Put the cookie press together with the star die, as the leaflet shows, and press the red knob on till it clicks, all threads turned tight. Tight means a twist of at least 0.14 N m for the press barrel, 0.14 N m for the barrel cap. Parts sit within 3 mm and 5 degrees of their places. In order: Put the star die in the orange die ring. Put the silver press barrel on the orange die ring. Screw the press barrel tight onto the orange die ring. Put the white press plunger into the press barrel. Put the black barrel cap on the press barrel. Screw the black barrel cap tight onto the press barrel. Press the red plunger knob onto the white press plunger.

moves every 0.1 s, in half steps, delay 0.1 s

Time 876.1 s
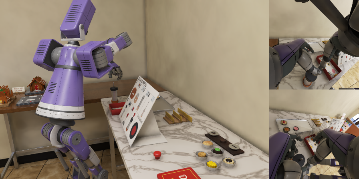C515 R464589651500600500570500429070t515504624i523589625m507589626r490540566e484519611 L465589662498564423400500502051t515498624i515409626m506456574r490460566e376573670

B470509430
B469509428
B470509430
B473508435
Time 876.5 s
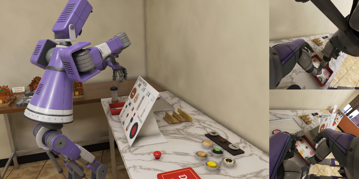C515 R470589628500600500553500415070t515504624i523589625m507589626r490540566e481519584 L473589638482564426403500523051t515498624i515409626m506456574r490460566e388573665

B476508441
B480506452
B485504465
B491502480
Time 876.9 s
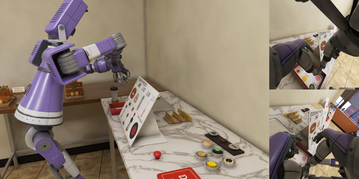C515 R471589611500600500540500408070t515504624i523589625m507589626r490540566e476519567 L476589621471564429407500538051t515498624i515409626m506456574r490460566e396573660

hold
hold
hold
hold
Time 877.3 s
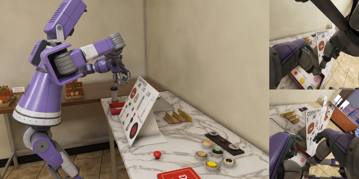C515 R471589610500600500539500408070t515504624i523589625m507589626r490540566e475519565 L476589620470564429408500539051t515498624i515409626m506456574r490460566e396573660

hold
R503482489500498500500e501476489 L488502522500490500500t500497501i499501500
R510464472500494500500e504452472 L476506548500480500500t500499501
R520462442500486500500e523448442 L461508576500470500500t500499500
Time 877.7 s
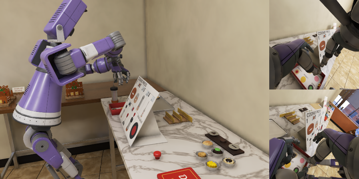C515 R472585607500600500541500409070t515504624i523589625m507589626r490540566e476514562 L474590625476564427405500532049t515497625i515410626m506456574r490460566e391573662

R530474414500478500500t500503500i500497500m499497500e538456414 L453508594500462500500
R538484393500474500500t500509500i500492500m499492500e539456397 L447512605500456500500
R540488389500474500500t500512500i500488500m500488500e527450392 L446510608499454499500
R538490387497474500500t500505500i500498500m500498499 L445512609500454500500
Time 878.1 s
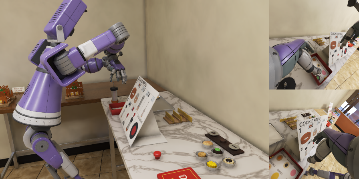C515 R480581586500600501557501418054t515512624i523581625m506582626r490540566e483504541 L464592647500564423400500501049t515496624i515410626m506456574r490460566e369572668

R540492386497474500500t501518498i500492499m500492498r500500498e520476376 L442514612500452500500
R540498389499474501500t500502500i500497500m500497500r501500500e516496372 L445526603500454500500
R540494386499474501500t501508499i500494499m500494499 L448532604500456500500
R538492387499474499500t500495501i500500501m500500501r500500501 L459556583500466500500
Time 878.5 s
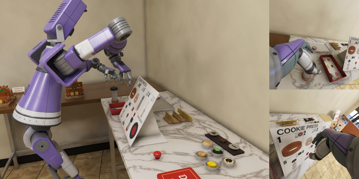C515 R488579561499600501572501431040t515521624i523576625m506576625r491540566e486502512 L453597671526564428406500466049t515496624i515410626m506456574r490460566e350569668

R541490387499474499500i500501500 L470584562500474500500
R541494390497474500500e476566339 L484604530500486500500
R540496389497472500500e460606331 L494608511500494500500
R540496389500474500500e437630341 L500586500
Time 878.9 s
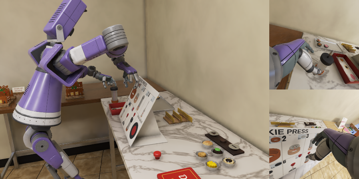C515 R496578537500600501585501448044t515518625i523577625m506576625r490540566e480517476 L449617680535564432411500454049t515496624i515410626m506456574r490460566e348576664

R540494386499476499500e411636357 L500562497
R540492386499474499500e395624387 L500528500
R540494389499474499500e388608415
R541494385499474499500e386592436
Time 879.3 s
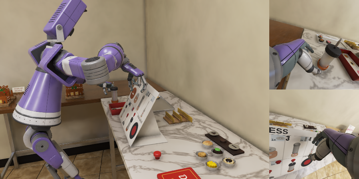C515 R506576509500600501595501468044t515518625i523577625m506576625r490540566e457545450 L449625680535564432411500454049t515496624i515410626m506456574r490460566e351580662

R540496386497474500500e400578461
R540494386499474499500e413564476
R540494389499474499500e434542487
R537500389497472500500e451534493
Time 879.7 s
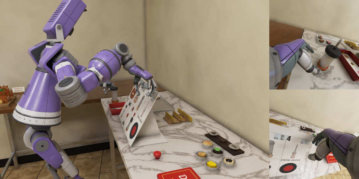C515 R513575487499600501599501484044t515518625i523577625m506576625r490540566e439558444 L449626679535564432411500454049t515496624i515410626m506456574r490460566e351580662

R538502390499472499500e466524498
R535532398499476499500e469518498
R531562418499480499500e466500493
R518592449497486500500e465504494
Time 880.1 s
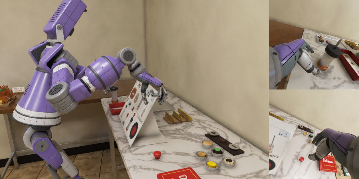C515 R521581465500600501600500503044t515518625i523577625m506576625r490540566e431562443 L449625680535564432411500454049t515496624i515410626m506456574r490460566e351580662

R508610476e470516500
R503618494e473504497
R500618503e482472489
R498614504e496456487
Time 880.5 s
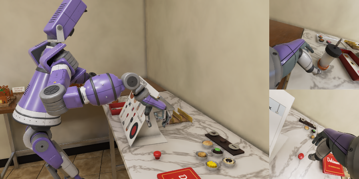C515 R522609461500600499600500505044t515518625i523577625m506576625r490540566e426561442 L449625680535564432411500454049t515496624i515410626m506456574r490460566e350580662

R497608503e513458494
R499582501e520468495
R500554503e523474498
R500530503e516482499
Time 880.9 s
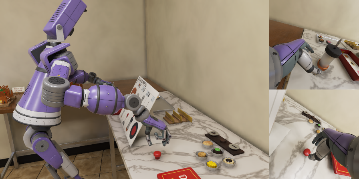C515 R522624461500600499600500505044t515518625i523577625m506576625r490540566e429553441 L449625680535564432411500454049t515496624i515410626m506456574r490460566e351580662

R499510501e507486499
R499502501e504488499
Re504488499
hold
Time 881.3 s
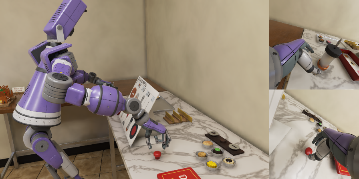C515 R522626462500600500600500505044t515518625i523577625m506576625r490540566e431550440 L449625680535564432411500454049t515496624i515410626m506456574r490460566e351580662

hold
hold
hold
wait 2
R501518501e515492502
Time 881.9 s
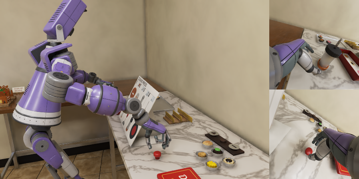C515 R522626462500600499600500505044t515518625i523577625m506576625r490540566e431550440 L449625680535564432411500454049t515496624i515410626m506456574r490460566e351580662

R503536503503500500500t500504500i500498500m500497500e528486504
R501540501t500506500i500492500m500495500e525486504
R500534500i500496500m500495500e527490506
R500522500t500505500i500496500m500495500
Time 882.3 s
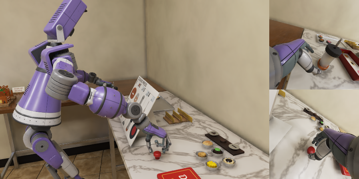C515 R522632462500600501600500505035t515522625i523572625m506573625r490540566e437547441 L449625680535564432411500454049t515496624i515410626m506456574r490460566e350580663

Rt500501500i501500500m500499500
Rt500507499i500496500m500497499r500500499
Rt501515496i499492499m500493498r500500497
Rt502522493i498489497m500489496
